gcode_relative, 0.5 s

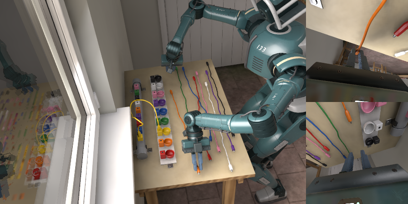R 503 -212 121, 10 -43 -90, 99 -2 12, 23. L 471 402 53, 4 58 -82, -99 -6 -9, 12. Base. Camera 604 1211 1182, 1 -74 -67, -99 9 -11

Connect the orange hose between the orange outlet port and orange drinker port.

T1 G91 G1 X7.9 Y61.7 Z-39.1 A-15.7 B6.0 C3.9 S22.6
T2 G91 G1 X0.7 Y-0.8 Z-16.3 A6.8 B3.3 C0.9 S0.0
